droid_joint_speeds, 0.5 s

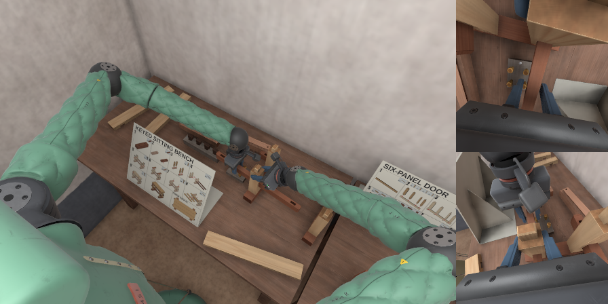R joints 96 21 -133 97 -1 18 77, 712 99 185, -10 76 -64, 99 12 -1, 40. L joints 75 46 -104 106 73 -68 -19, 699 199 121, 1 -3 -100, -99 -12 0, 34. Torso joints 873. Base. Camera 234 -222 1193, 38 39 -83, 71 -71 -1

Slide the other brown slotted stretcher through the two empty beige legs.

[0.00, 0.00, 0.00, 0.00, 0.00, 0.00, 0.00, 0.73, -0.16, 0.39, 0.15, 0.01, 0.41, 0.56, -0.61, 0.69, 0.000, 0.000, 0.000, -0.002]
